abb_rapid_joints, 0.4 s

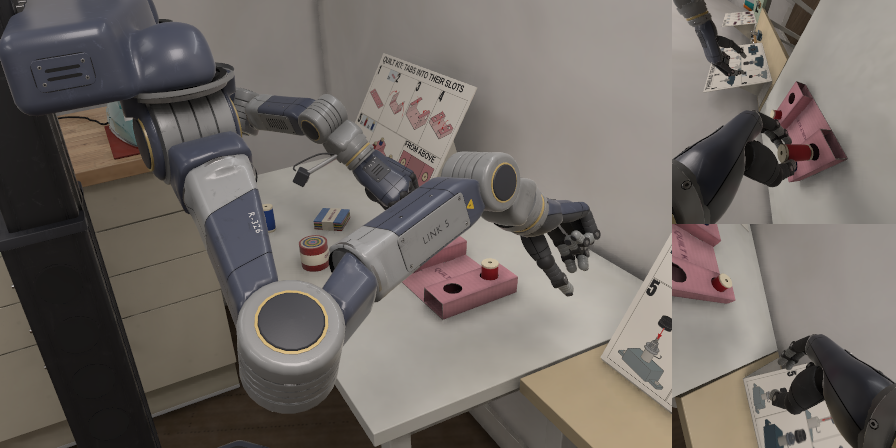R joints 83 66 -88 104 55 -50 -22, 523 -359 912, 33 -33 -88, 80 59 8, 39, tips 15 20 124, 23 74 126, 6 74 125, -10 41 65, -21 39 60. L joints 36 56 -95 108 37 -55 -13, 454 -10 858, 46 8 -88, -17 99 0, 22, tips 15 -29 123, 24 -66 125, 6 -66 124, -10 -42 56, -22 -42 51. Torso joints 550. Base. Camera -2 -917 1391, 30 84 -46, 92 -38 -10
T_ROB_R: MoveAbsJ [82.7,65.7,-87.9,104.0,54.6,-49.8,-21.8], vmax, fine, tool0;
T_ROB_R: g_MoveTo 39.4;
T_ROB_R: Set_thumb [14.7,19.9,124.2];
T_ROB_R: Set_index [23.4,74.3,125.6];
T_ROB_R: Set_middle [6.3,74.2,124.9];
T_ROB_R: Set_ring [-9.8,40.8,65.5];
T_ROB_R: Set_little [-21.2,38.6,59.6];
T_ROB_L: MoveAbsJ [36.2,56.5,-94.5,107.9,37.0,-55.2,-13.2], vmax, fine, tool0;
T_ROB_L: g_MoveTo 22.3;
T_ROB_L: Set_thumb [15.0,-28.7,123.5];
T_ROB_L: Set_index [23.8,-65.9,124.9];
T_ROB_L: Set_middle [6.5,-66.1,124.3];
T_ROB_L: Set_ring [-10.1,-42.5,56.2];
T_ROB_L: Set_little [-21.9,-41.7,51.0];
Set_torso [550.3];
Set_base [0.0,0.0,0.0];

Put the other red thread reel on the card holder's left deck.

T_ROB_R: g_MoveTo 39.2;
T_ROB_R: Set_thumb [14.6,20.0,124.2];
T_ROB_R: Set_index [23.4,74.4,125.6];
T_ROB_R: Set_middle [6.3,74.3,124.9];
T_ROB_R: Set_ring [-9.8,40.7,65.1];
T_ROB_R: Set_little [-20.7,38.6,59.3];
T_ROB_L: MoveAbsJ [37.0,54.1,-96.9,106.2,34.4,-52.8,-13.7], vmax, fine, tool0;
T_ROB_L: g_MoveTo 7.7;
T_ROB_L: Set_thumb [15.9,-39.0,120.5];
T_ROB_L: Set_index [22.8,-58.7,123.2];
T_ROB_L: Set_middle [6.3,-60.8,122.5];
T_ROB_L: Set_ring [-10.2,-42.6,55.9];
T_ROB_L: Set_little [-21.4,-41.3,51.1];
Set_base [0.0,0.1,0.0];
